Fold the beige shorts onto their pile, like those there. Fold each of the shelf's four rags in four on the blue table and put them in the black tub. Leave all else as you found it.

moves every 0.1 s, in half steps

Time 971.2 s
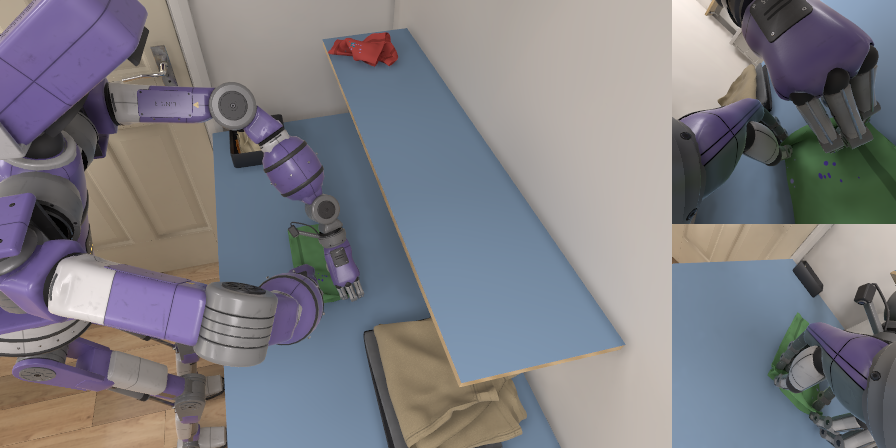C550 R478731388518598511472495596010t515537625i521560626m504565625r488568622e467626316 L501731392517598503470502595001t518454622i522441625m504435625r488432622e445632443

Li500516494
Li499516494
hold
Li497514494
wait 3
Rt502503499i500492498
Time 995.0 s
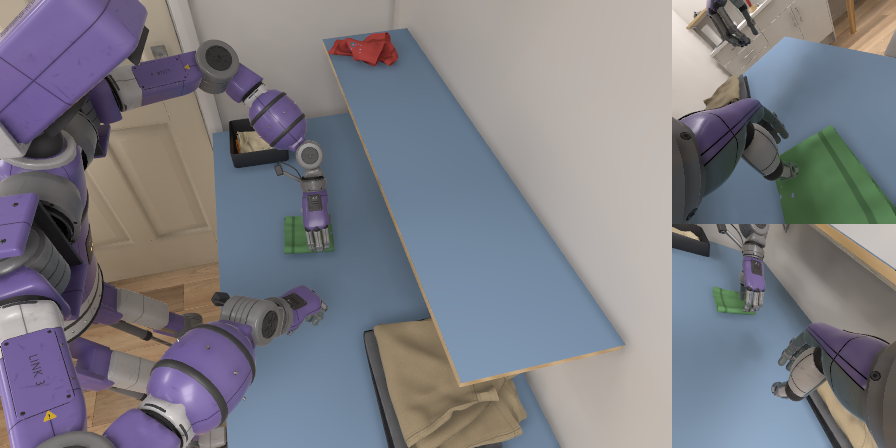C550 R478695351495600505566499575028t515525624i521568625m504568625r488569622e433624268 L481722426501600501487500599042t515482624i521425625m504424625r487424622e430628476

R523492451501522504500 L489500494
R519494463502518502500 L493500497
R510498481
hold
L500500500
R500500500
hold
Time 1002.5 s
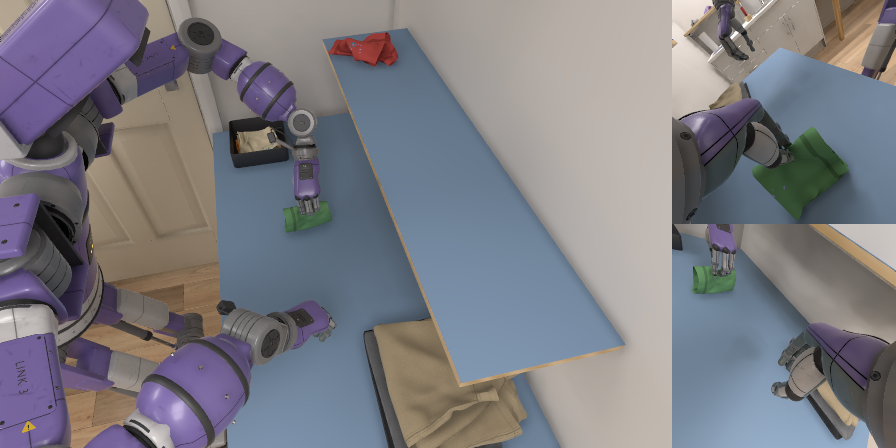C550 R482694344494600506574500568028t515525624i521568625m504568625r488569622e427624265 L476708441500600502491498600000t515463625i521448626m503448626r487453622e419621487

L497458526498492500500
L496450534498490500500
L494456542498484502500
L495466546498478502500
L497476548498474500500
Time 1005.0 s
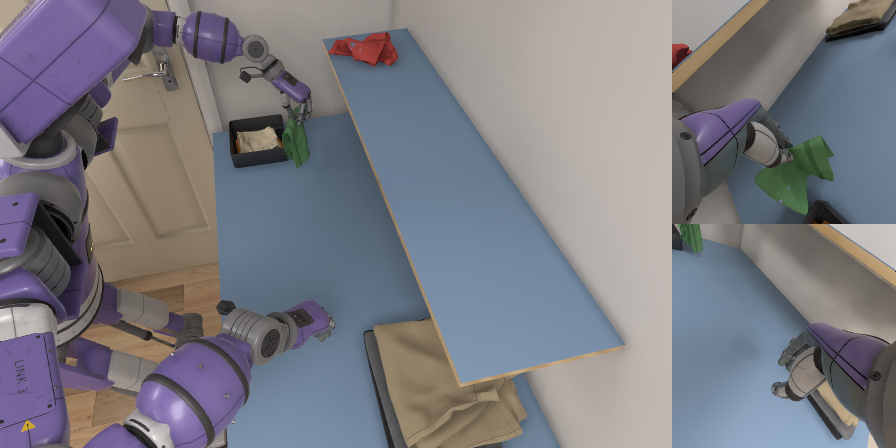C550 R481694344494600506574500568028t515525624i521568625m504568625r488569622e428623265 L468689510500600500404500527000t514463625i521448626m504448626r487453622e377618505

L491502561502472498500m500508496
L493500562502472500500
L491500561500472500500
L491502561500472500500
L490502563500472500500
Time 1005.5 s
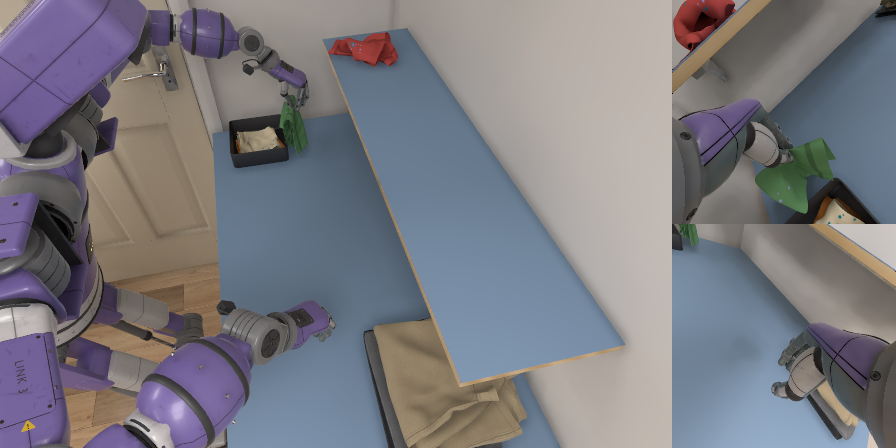C550 R482694344494600506574500568028t515525624i521568625m504568625r488569622e428623265 L466689527500600500400500500000t514463625i520449626m503448626r487453622e375618506

L491500559502474500500
L492500555502476500500
L494502542500480500500
L496502532500486500500
L497500518502492500500
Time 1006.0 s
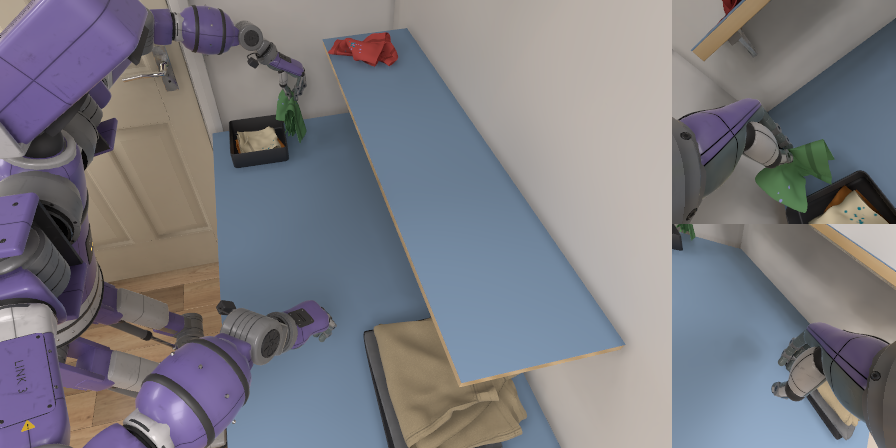C550 R482694344494600506574500568028t515525624i521568625m504568625r488569622e428623265 L464689540500600500402500480000t514463625i520449626m503448626r487453622e377619505

hold
hold
hold
hold
hold
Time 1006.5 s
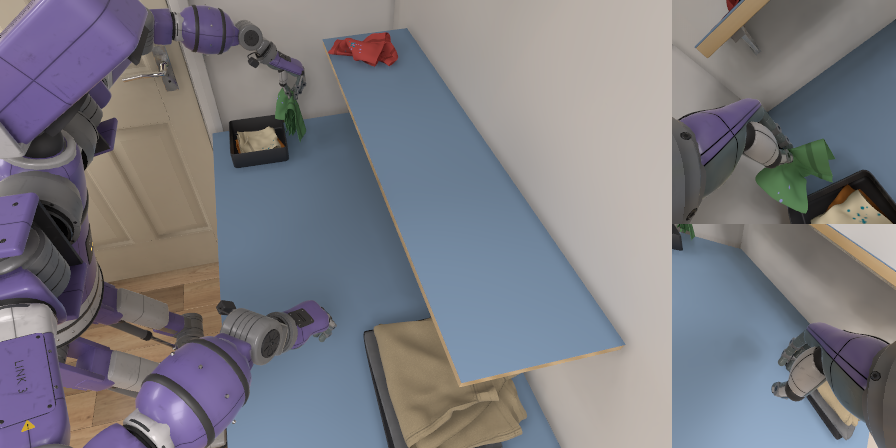C550 R482694344494600506574500568028t515525624i521568625m504568625r488569622e428623265 L464689541500600501402500479000t514463625i520449626m503448626r487453622e377619505

hold
hold
hold
hold
L500500500498500500500
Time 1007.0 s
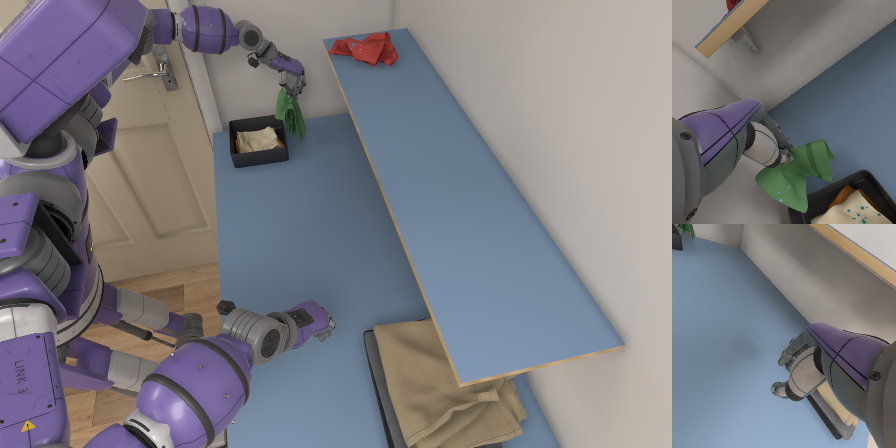C550 R482694344494600506574500568028t515525624i521568625m504568625r488569622e428623265 L464689541500600501402500479000t514463625i520449626m503448626r487453622e377619505

hold
hold
hold
hold
hold
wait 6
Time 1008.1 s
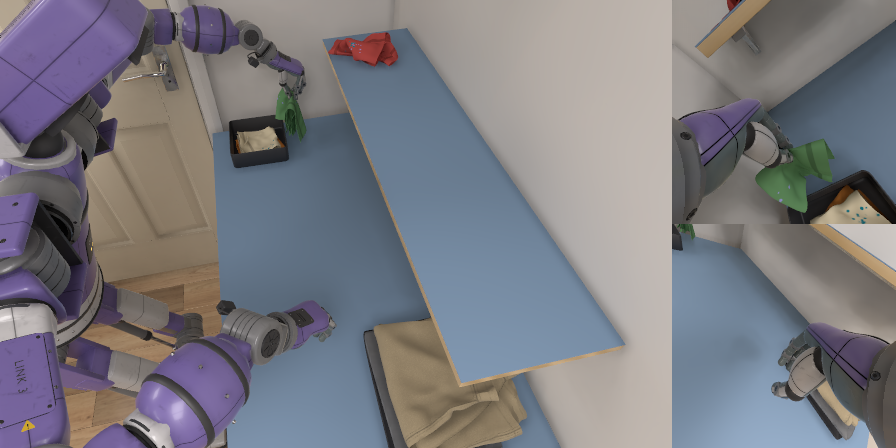C550 R482694344494600506574500568028t515525624i521568625m504568625r488569622e428623265 L464689541500600500402500479000t514463625i520449626m503448626r487453622e377619505

L508502501
L516504503
L524508504
L527512507e538498493
L521524506
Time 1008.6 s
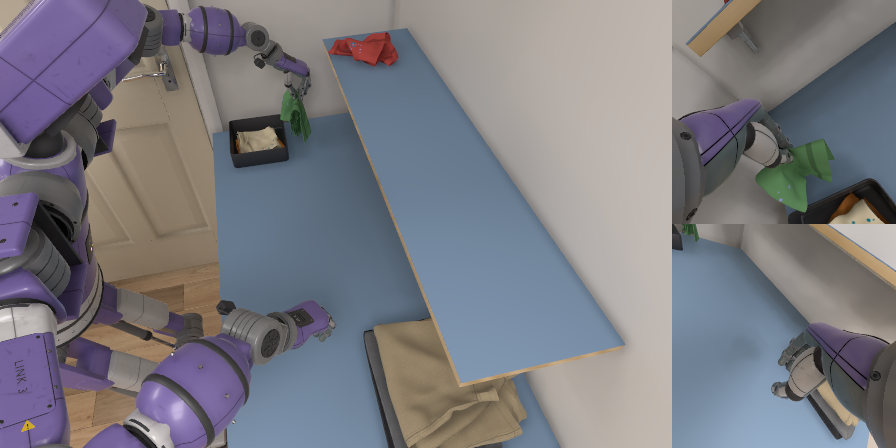C550 R481694344494600506574500568028t515525624i521568625m504568625r488569622e428623265 L468691542500600499402500479000t514463625i520449626m503448626r487453622e383619504

L509530504
L494534501
L484530497
L473520493
L465508489
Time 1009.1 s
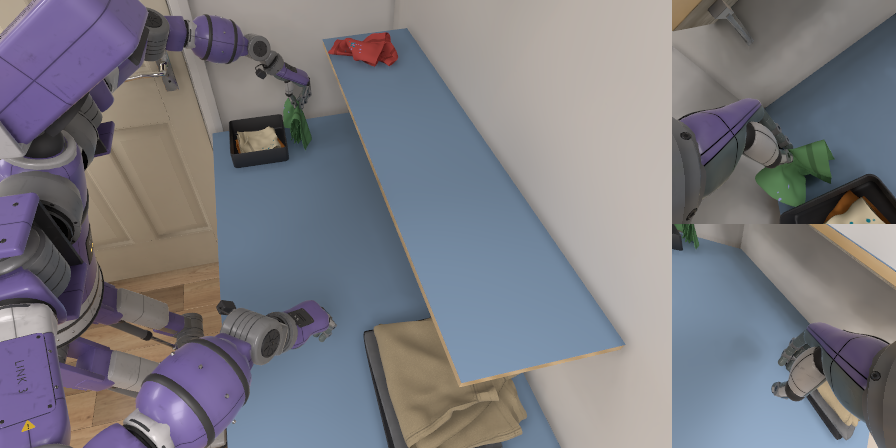C550 R482694344494600506574500568028t515525624i521568625m504568625r488569622e428623265 L466699541500600500402500479000t514463625i520449626m503448626r487453622e383622504

L461506491
L459508490
L461508491500500502500
L461510491
L463510491500500502500
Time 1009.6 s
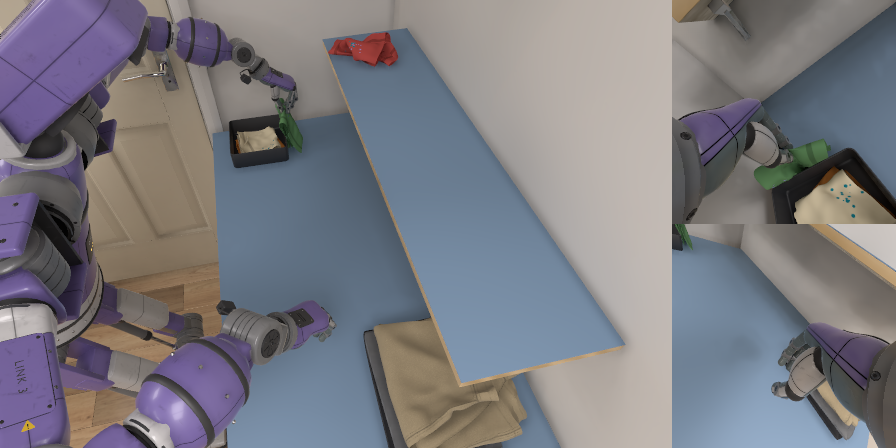C550 R482694344494600507574500568028t515525624i521568625m504568625r488569622e428623265 L455701539500600500402500479000t514463625i520449626m503448626r487453622e372621506

L463512491499500504500
L463514489
L465516489497500504500
L465518491
L465518493500500502500
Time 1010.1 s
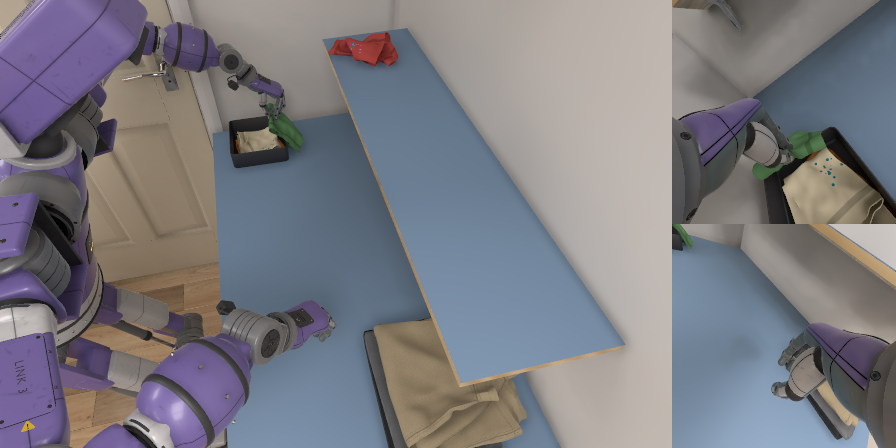C550 R482694344494600506574500568028t515525624i521568625m504568625r488569622e428623265 L445705536497600499402497479000t514463625i520449626m503448626r487453622e363623506

L469518492500500502500
L471518493499500504500
L477516494
L482512497
hold
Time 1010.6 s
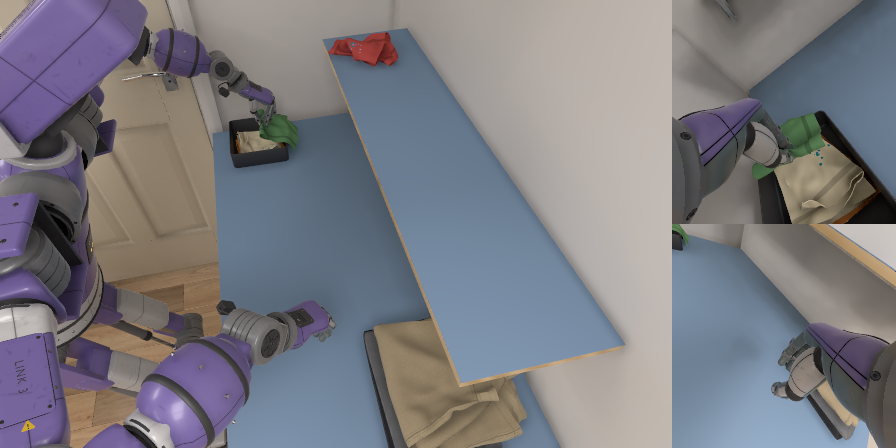C550 R482694344494600506574500568028t515525624i521568625m504568625r488569622e428623265 L438709535495600499402495479000t514463625i520449626m503448626r487453622e358624505

hold
hold
hold
L500500500
hold
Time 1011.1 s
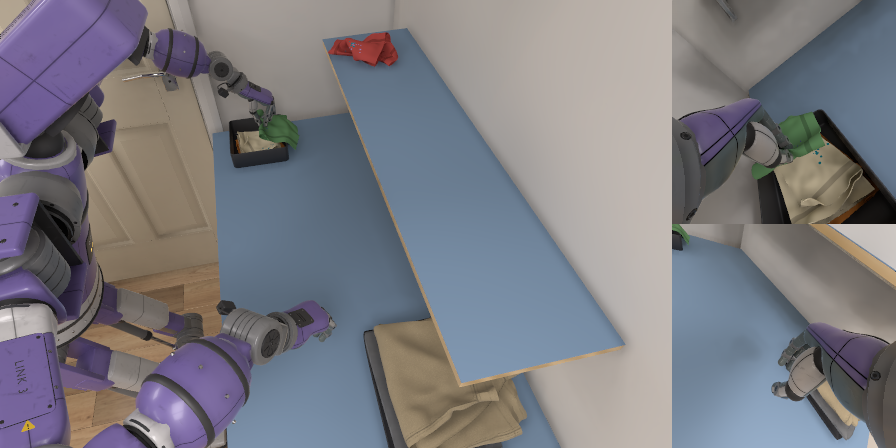C550 R482694344494600506574500568028t515525624i521568625m504568625r488569622e428623265 L438709535495600499402495479000t514463625i520449626m503448626r487453622e358624505

hold
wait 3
L496504499
L492508499
L487512495500500502500
L483516495
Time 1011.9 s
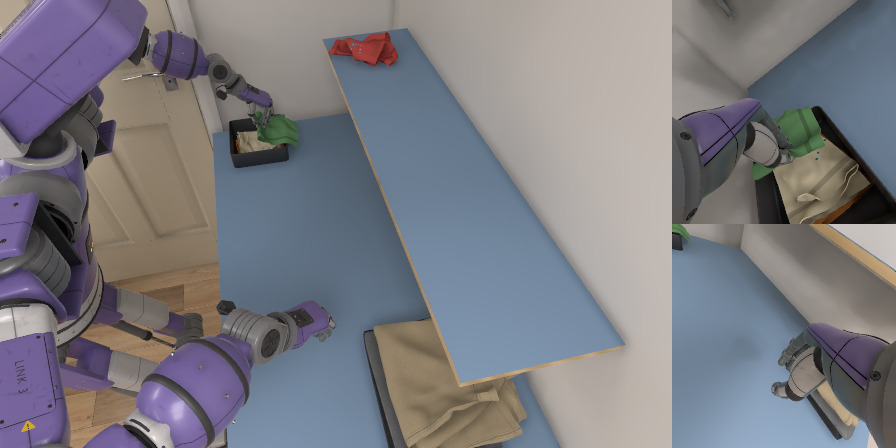C550 R482694344494600506574500568028t515525624i521568625m504568625r488569622e428623265 L436711534494600499402494479000t514463625i520449626m503448626r487453622e357624505

L480520496500500502500
L480520496
L481518494500500502500
L479518494
L477518494500500502500
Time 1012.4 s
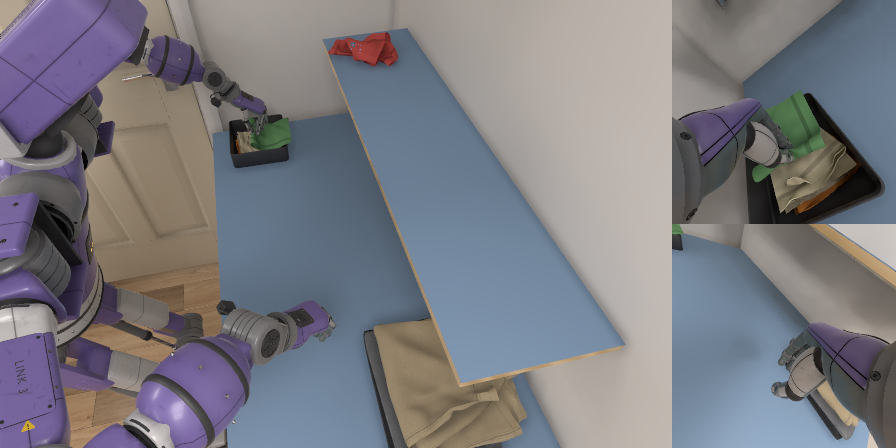C550 R482694344494600506574500568028t515525624i521568625m504568625r488569622e428623265 L430717533493600499403493479000t514463625i520449626m503448626r487453622e355624505

L478518496499500504500
L478516496
L477516494
L477514494500500502500
L479510494
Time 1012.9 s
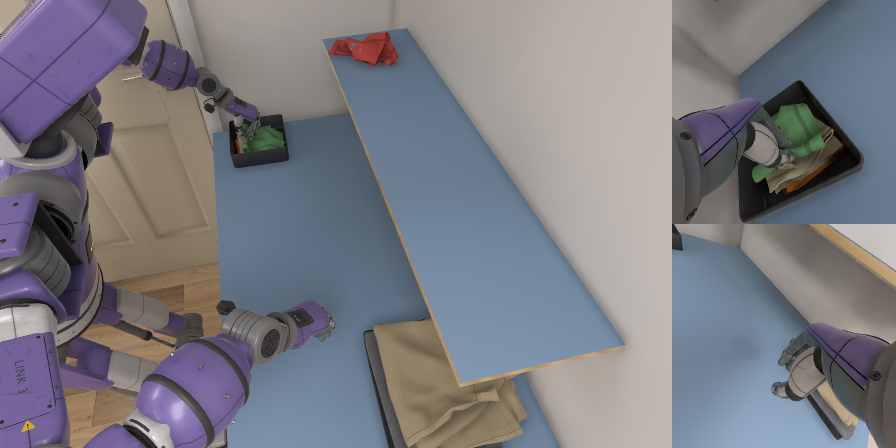C550 R481694344494600506574500568028t515525624i521568625m504568625r488569622e428623265 L424721531491600498403491479000t514463625i520449626m503448626r487453622e353625504

L482506497
L486504497
L492502499498500502500
hold
hold
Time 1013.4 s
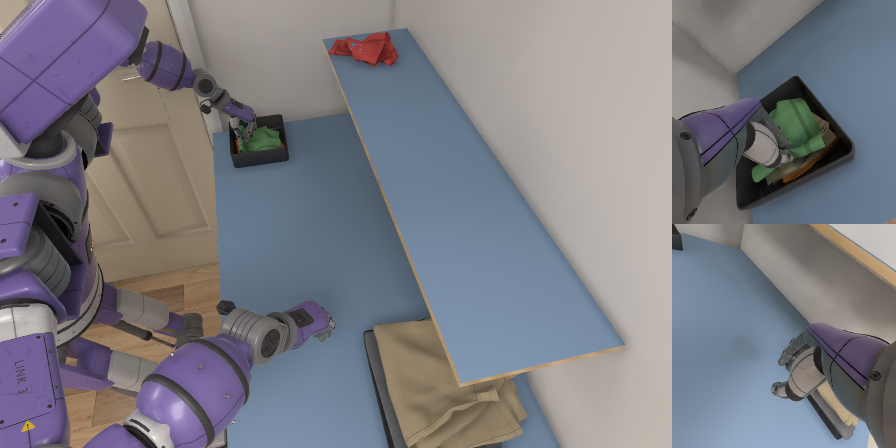C550 R482694344494600506574500568028t515525624i521568625m504568625r488569622e428623265 L421722531490599497403490479000t514463625i520449626m503448626r487453622e351625504

hold
hold
L498498498t503479492i499512495
L496498497t502486495i500505498m501502498r500495500
L494496499t502499498i501492501m501493499r500492500
L494496501t502506499i501487500m501488499r500488500
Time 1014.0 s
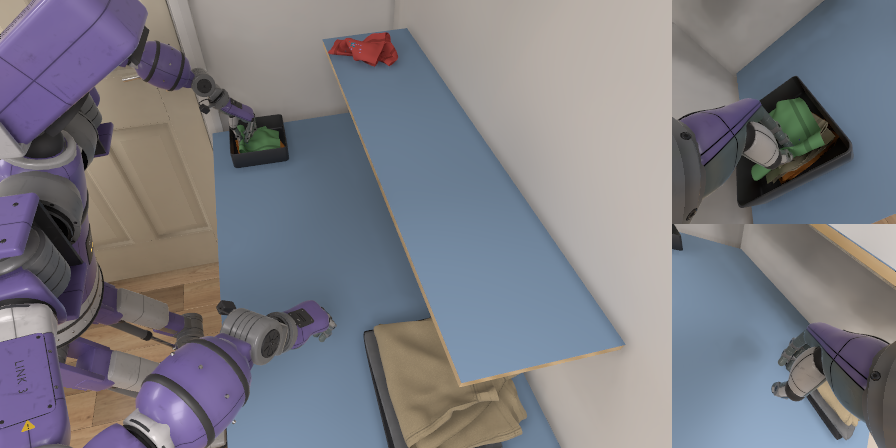C550 R482694344494600506574500568028t515525624i521568625m504568625r488569622e428623265 L420721530490599497403490479002t515462624i521445626m504444625r487447622e349625503

L494496499t501509500i500487499m500489499r500486500
L494494499m500493500r500491500
L492494499i500497499m500498500r500495500e492492500
L493494497t500501500i501500500e494490501
L493492497i500501500
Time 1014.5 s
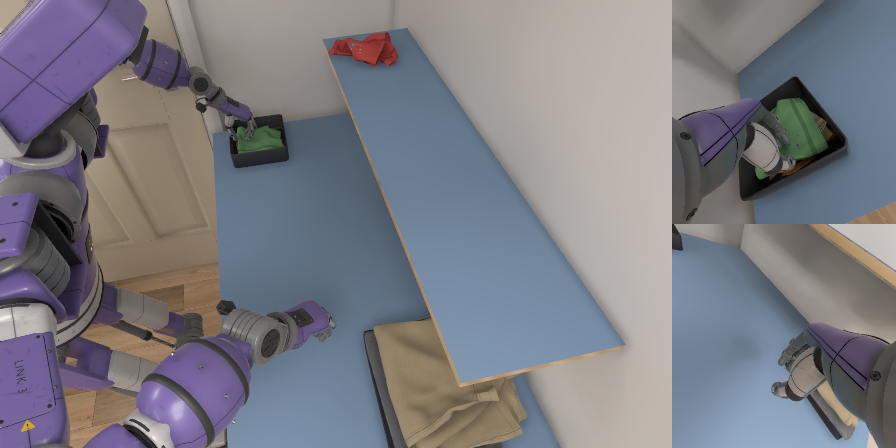C550 R482694344494600506574500568028t515525624i521568625m504568625r488569622e428623265 L419720530490599497403490479021t515471624i521435625m504435625r487436622e347624503

L492488499
L492484499
L492478499
L494470499
L498462500
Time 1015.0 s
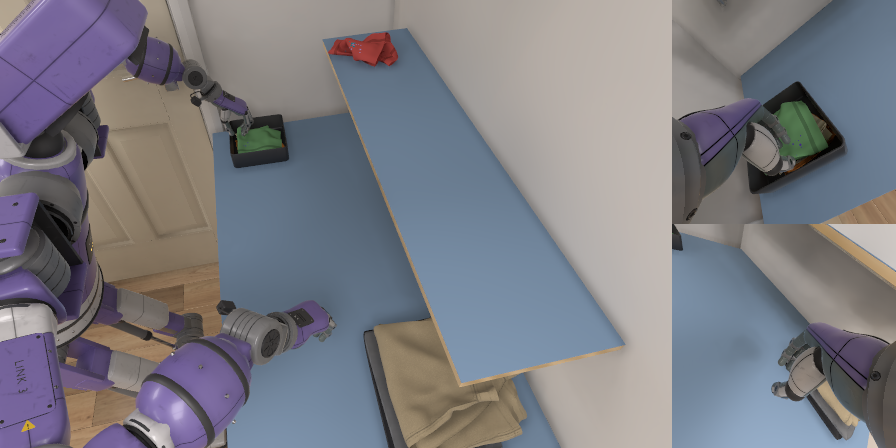C550 R482694344494600506574500568028t515525624i521568625m504568625r488569622e428623265 L417713530490599497403490479020t515471624i521436625m504436625r487436622e342623501

L502456500
L508452501
L506468501
hold
hold
hold
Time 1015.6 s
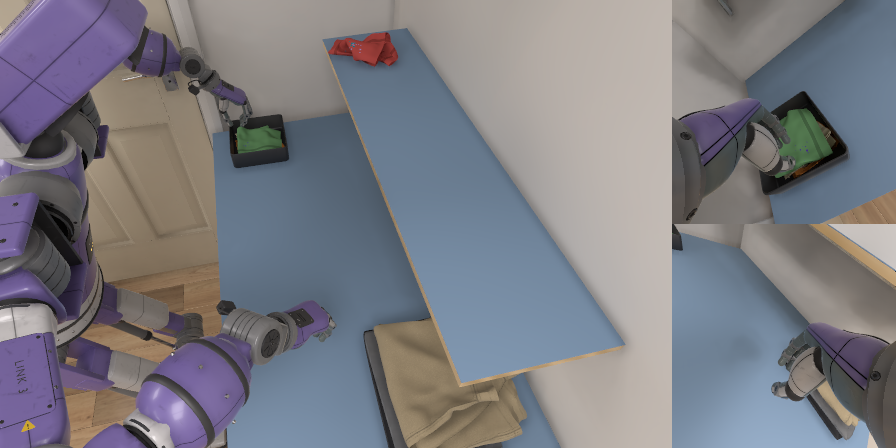C550 R482694344494600506574500568028t515525624i521568625m504568625r488569622e428623265 L418705530490599497403490479020t515471624i521436625m504436625r487436622e339621500

L502498500
L508494500501502496500
L519488495501504492500
L532480492501506486500
L549468491500508480500
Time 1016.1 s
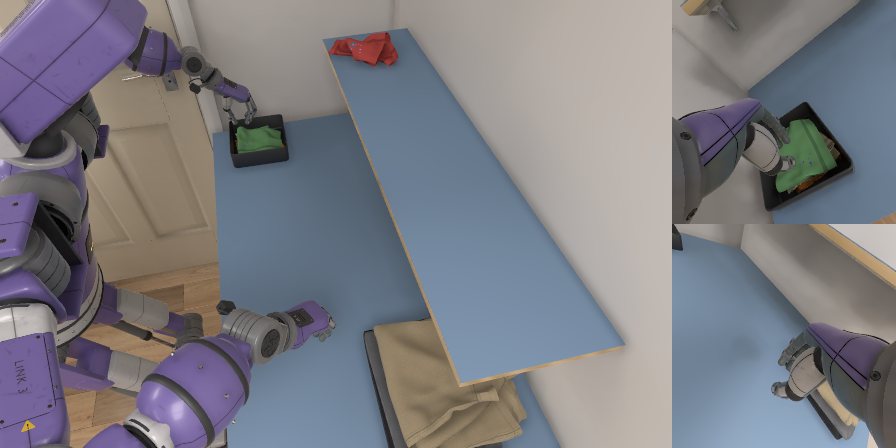C550 R482694344494600506574500568028t515525624i521568625m504568625r488569622e428623265 L423702529498600498402497482020t515471624i521436625m504436625r487436622e339622500

L559456489499510473500
L570444487500510467500
L574434487502510466500e512498502
L581422491503508460500e514496503
L585410493506506456500e514496503
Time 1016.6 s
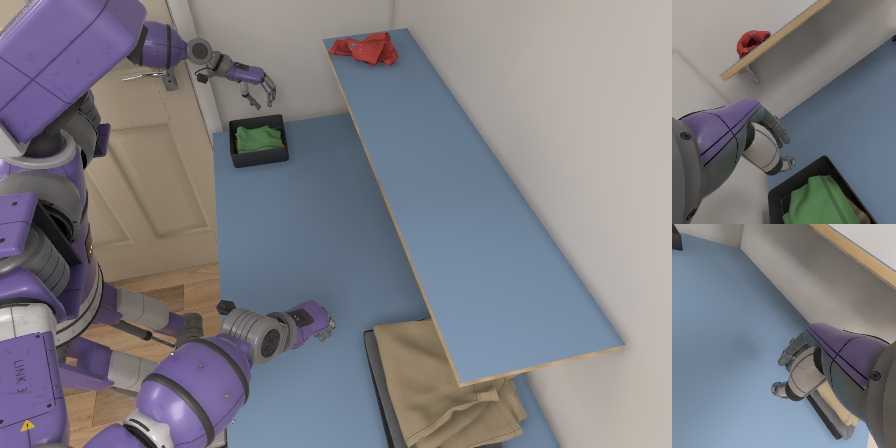C550 R482694344494600506574500568028t515525624i521568625m504568625r488569622e428623265 L445684526530595499405530491020t515471624i521436625m504436625r487436622e342622501

L582400497508502455500e514498503
L577392502508496455500e513496505
Re504496501 L572386507510492455500e515496505
Re500506500 L565386514510488457500e515496505
L552392518509482463500
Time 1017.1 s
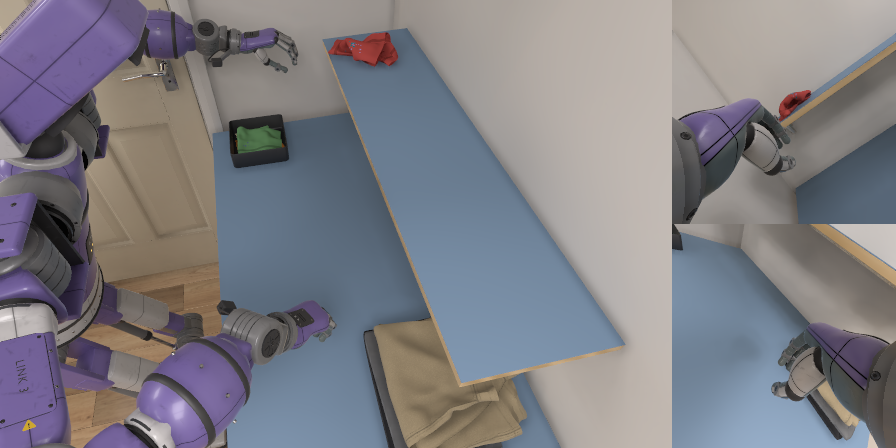C550 R482694344494600506574500568028t515525624i521568625m504568625r488569622e428623265 L466653529565575510425566490020t515471624i521436625m504436625r487436622e346621502

L543392522508478469500
L532408522504478476500e517494505
L527422521503476482500e515502507
L519436518500476492500e515502505
L512448512496478499500e516500503
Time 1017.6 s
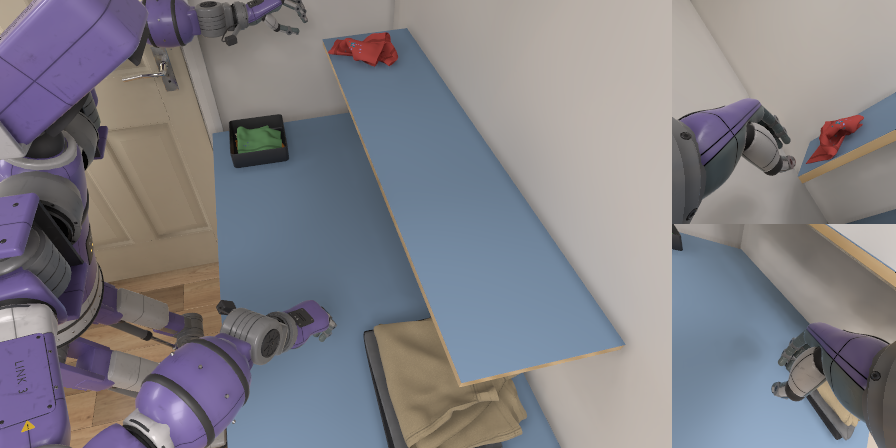C550 R482694344494600506574500568028t515525624i521568625m504568625r488569622e428623265 L473630535572564527440577477020t515471624i521436625m504436625r487436622e350619504

L507466505495484505500
L505478497494488511500
L504488489493494517500
L504494478490500519500
L501498472490504519500
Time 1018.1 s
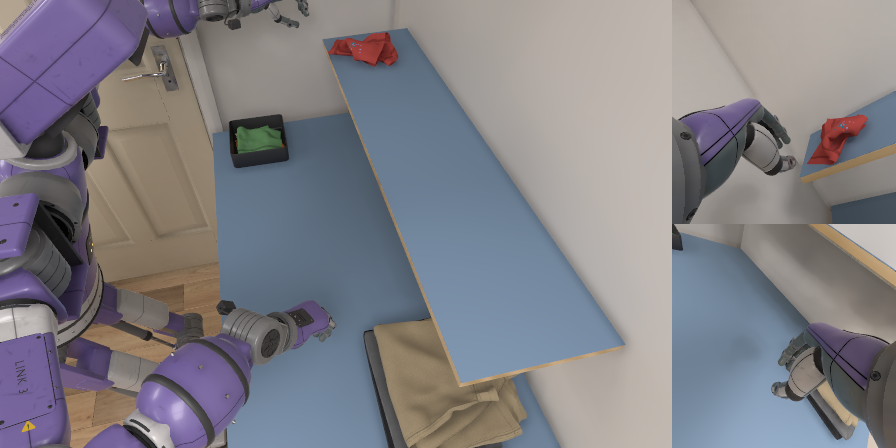C550 R482694344494600506574500568028t515525624i521568625m504568625r488569622e428623265 L474626532561575527433566468020t515471624i521436625m504436625r487436622e354619505

L500500467492506519500
L499502463494510519500
L498504465495512517500
L498502467495512513500
L497502471496510511500
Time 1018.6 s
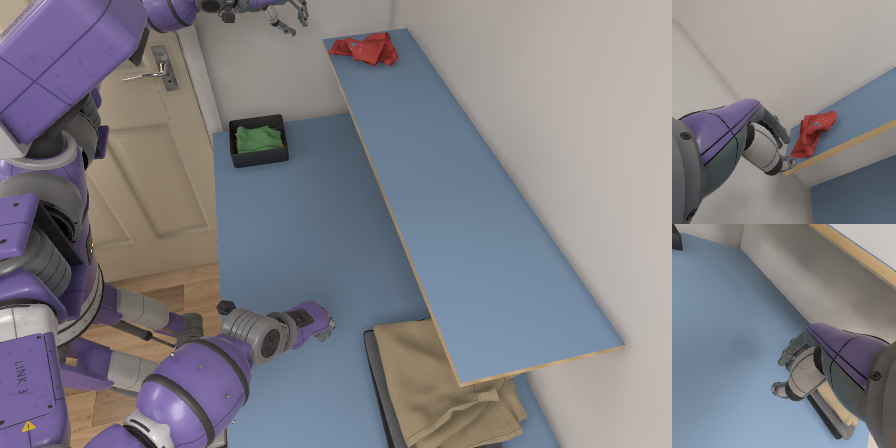C550 R482694344494600506574500568028t515525624i521568625m504568625r488569622e428623265 L473628522550585518420553472020t515471624i521436625m504436625r487436622e357618505

L498500477496508509500
L499500486499506506500
L499500494500504502500
hold
hold
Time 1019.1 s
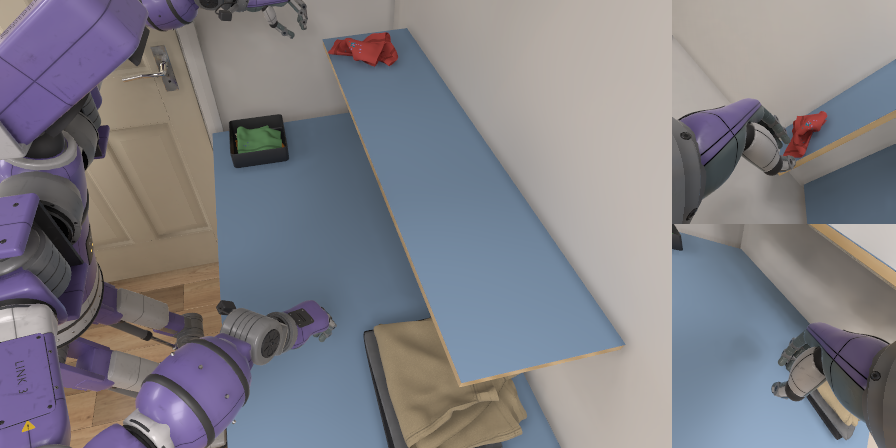C550 R482694344494600506574500568028t515525624i521568625m504568625r488569622e428623265 L473628519548587515417550475020t515471624i521436625m504436625r487436622e357618505

L505502507t500503500i500496500m500496500r500496500
L508502514500500498500t500509500i500491500m500491500r500490500
L513504519502502498500t500514500i500486500m500486500r500486500
L516504523502504498500t500517500i500483500m500484500r500484500
L518506526503504496500t500518500i500483500m500483500r500483500
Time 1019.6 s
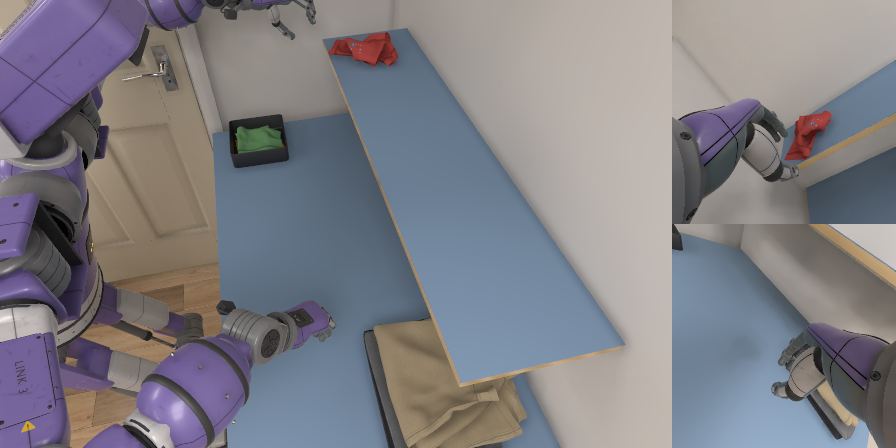C550 R482694344494600506574500568028t515525624i521568625m504568625r488569622e428623265 L476628524549586515417552477053t515487624i521419625m504419625r487419622e360619505

L519506528503504496500t500518500i500482500m500482500r500482500
L519508530503506496500t500516500i500486500m500484500r500485500
L519510530503506494500i500491500m500490500
L519512528503504494500i500496500
L517512528503504494500r500498500
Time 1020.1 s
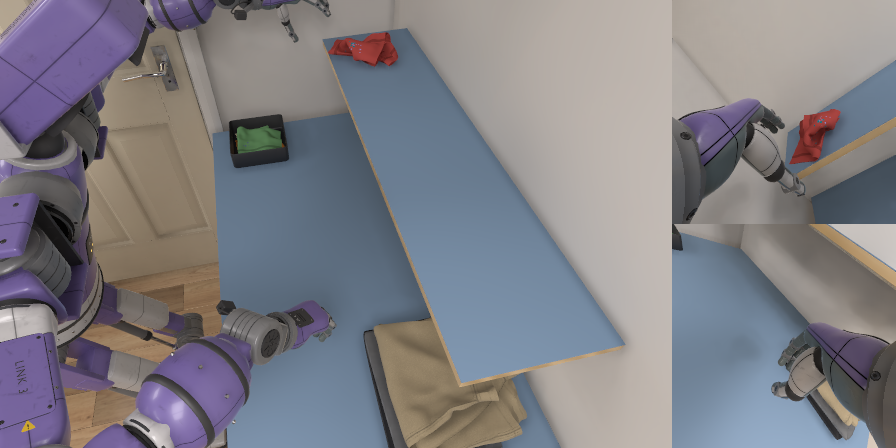C550 R482694344494600506574500568028t515525624i521568625m504568625r488569622e428623265 L481631532554583514419555482090t515506624i521401625m504401625r487401622e364620506

L518514526503506494500
L518518526503506496500
L518520526505504497500
L516522523505506495500
L514524521503506494500
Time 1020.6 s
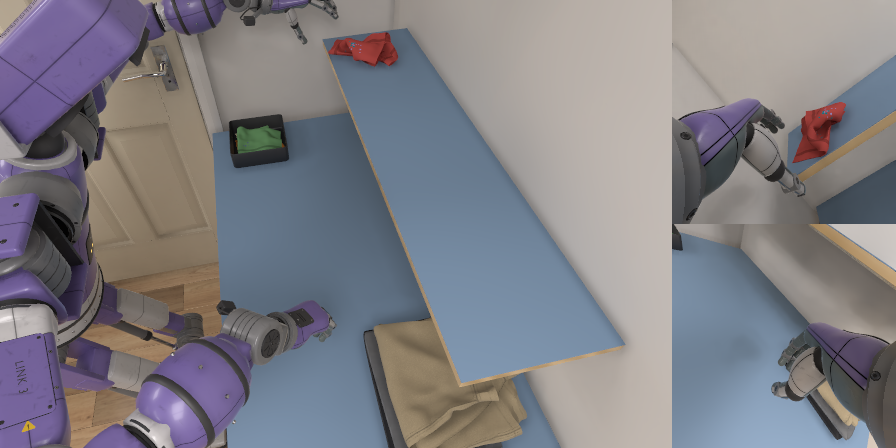C550 R482694344494600506574500568028t515525624i521568625m504568625r488569622e428623265 L486636538558580514420559489090t515506624i521401625m504401625r487400622e369622506

L514526521503506493500
L513528517505508493500
L512532514505508495500
L508534510505506495500
L507534505503504496500
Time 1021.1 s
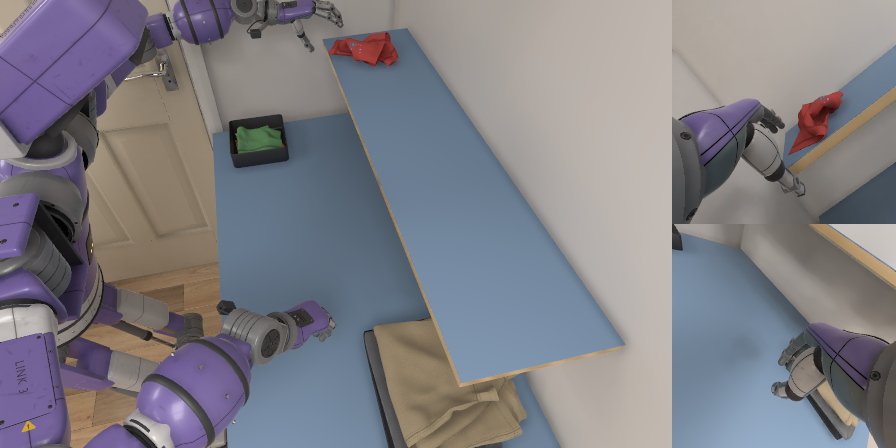C550 R482694344494600506574500568028t515525624i521568625m504568625r488569622e428623265 L489644542563577513423564496090t515506624i521401625m504401625r487400622e374626505

L506532501
L504530501
L502526500
L500518500
L500508500
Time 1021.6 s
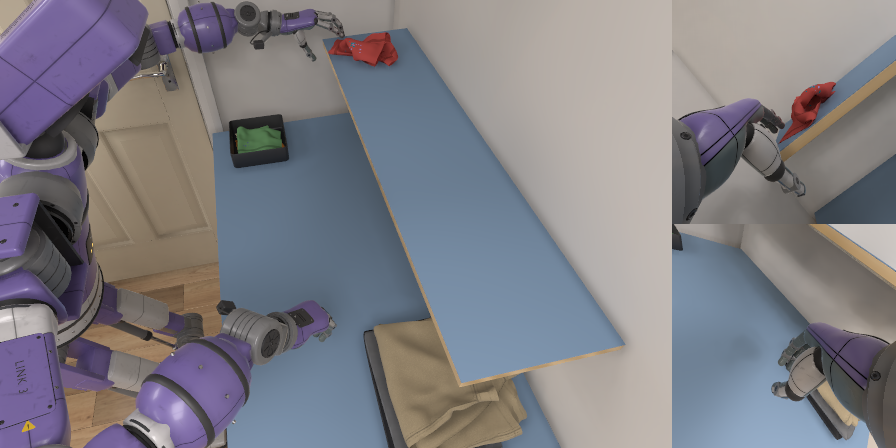C550 R482694344494600506574500568028t515525624i521568625m504568625r488569622e428623265 L490651542563576513423564497090t515506624i521401625m504401625r487400622e375629505

hold
hold
L502508500e502496500
L502516500
L502518500
